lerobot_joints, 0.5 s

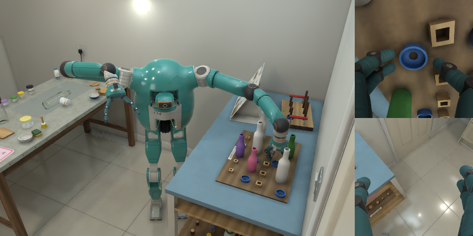R joints 115 88 -74 119 -95 60 -46, 532 -200 348, 72 27 -65, 35 -94 0, 126, tips 0 -75 146, 12 74 147, -12 74 147. L joints 79 69 -70 46 -90 87 -141, 533 559 36, -9 8 -99, -71 -71 0, 55, tips 0 37 145, 12 -35 146, -12 -35 146. Torso joints 466. Base. Camera 1725 -21 1037, -86 5 -51, 7 100 -1
{"right_j1.pos": 115.2, "right_j2.pos": 88.4, "right_j3.pos": -74.0, "right_j4.pos": 119.0, "right_j5.pos": -94.9, "right_j6.pos": 59.6, "right_j7.pos": -45.6, "right_grip.pos": 100, "right_thumb_x.pos": 0.0, "right_thumb_y.pos": -75.0, "right_thumb_z.pos": 145.6, "right_index_x.pos": 11.5, "right_index_y.pos": 73.7, "right_index_z.pos": 146.7, "right_middle_x.pos": -11.5, "right_middle_y.pos": 73.7, "right_middle_z.pos": 146.7, "left_j1.pos": 78.6, "left_j2.pos": 69.5, "left_j3.pos": -69.6, "left_j4.pos": 45.8, "left_j5.pos": -89.6, "left_j6.pos": 87.2, "left_j7.pos": -141.2, "left_grip.pos": 44, "left_thumb_x.pos": 0.0, "left_thumb_y.pos": 36.9, "left_thumb_z.pos": 145.2, "left_index_x.pos": 11.5, "left_index_y.pos": -35.3, "left_index_z.pos": 146.5, "left_middle_x.pos": -11.5, "left_middle_y.pos": -35.1, "left_middle_z.pos": 146.2, "t1.pos": 465.6, "forward.pos": 0.0, "left.pos": 0.0, "turn_left.pos": 0.0}

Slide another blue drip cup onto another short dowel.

{"right_j1.pos": 115.2, "right_j2.pos": 88.4, "right_j3.pos": -74.0, "right_j4.pos": 119.0, "right_j5.pos": -94.9, "right_j6.pos": 59.6, "right_j7.pos": -45.6, "right_grip.pos": 100, "right_thumb_x.pos": 0.0, "right_thumb_y.pos": -74.9, "right_thumb_z.pos": 145.6, "right_index_x.pos": 11.5, "right_index_y.pos": 73.6, "right_index_z.pos": 146.8, "right_middle_x.pos": -11.5, "right_middle_y.pos": 73.6, "right_middle_z.pos": 146.8, "left_j1.pos": 77.8, "left_j2.pos": 68.9, "left_j3.pos": -69.6, "left_j4.pos": 45.4, "left_j5.pos": -89.6, "left_j6.pos": 86.2, "left_j7.pos": -141.3, "left_grip.pos": 38, "left_thumb_x.pos": 0.0, "left_thumb_y.pos": 32.4, "left_thumb_z.pos": 145.2, "left_index_x.pos": 11.5, "left_index_y.pos": -30.7, "left_index_z.pos": 146.5, "left_middle_x.pos": -11.5, "left_middle_y.pos": -31.1, "left_middle_z.pos": 146.2, "t1.pos": 465.6, "forward.pos": 0.2, "left.pos": -0.1, "turn_left.pos": 0.0}
